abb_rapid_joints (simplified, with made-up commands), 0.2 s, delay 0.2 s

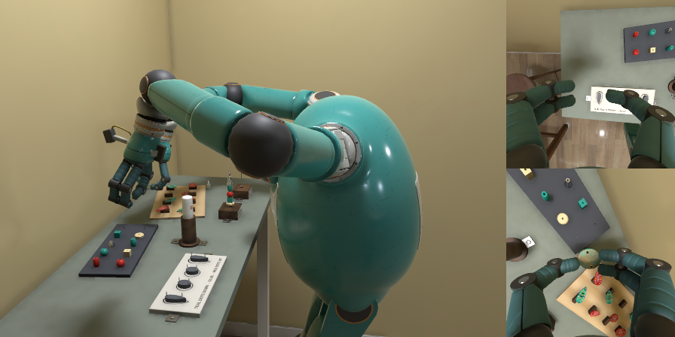R joints 94 42 -72 95 -100 77 -82, 521 -23 127, 30 15 -94, 88 -43 21, 24, tips 0 -23 130, 12 18 131, -12 17 130. L joints 82 100 -53 123 -84 90 -46, 393 368 239, 31 11 -95, -2 -99 -12, 40, tips 0 29 130, 12 -28 131, -12 -28 131. Torso joints 487. Base. Camera -1 1184 577, 16 -94 -30, -99 -17 -1
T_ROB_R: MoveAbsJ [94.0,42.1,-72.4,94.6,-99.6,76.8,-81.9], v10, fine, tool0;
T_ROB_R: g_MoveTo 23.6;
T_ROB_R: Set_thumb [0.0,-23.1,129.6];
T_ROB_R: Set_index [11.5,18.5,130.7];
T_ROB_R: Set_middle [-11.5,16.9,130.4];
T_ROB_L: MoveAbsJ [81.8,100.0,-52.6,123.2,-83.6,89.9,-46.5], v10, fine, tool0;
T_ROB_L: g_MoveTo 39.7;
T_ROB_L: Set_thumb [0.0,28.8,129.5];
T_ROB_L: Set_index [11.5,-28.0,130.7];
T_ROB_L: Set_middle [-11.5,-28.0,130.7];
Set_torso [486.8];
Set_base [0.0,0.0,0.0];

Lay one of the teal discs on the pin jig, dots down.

T_ROB_R: MoveAbsJ [96.9,29.8,-70.5,93.4,-101.8,79.4,-43.8], v300, fine, tool0;
T_ROB_R: g_MoveTo 8.7;
T_ROB_R: Set_thumb [0.0,-19.8,127.9];
T_ROB_R: Set_index [11.5,15.4,129.1];
T_ROB_R: Set_middle [-11.5,14.9,129.5];
T_ROB_L: MoveAbsJ [79.5,104.1,-53.1,122.7,-84.4,88.0,-49.4], v100, fine, tool0;
T_ROB_L: g_MoveTo 39.9;
T_ROB_L: Set_thumb [0.0,29.0,129.6];
T_ROB_L: Set_index [11.5,-28.1,130.6];
T_ROB_L: Set_middle [-11.5,-28.1,130.6];
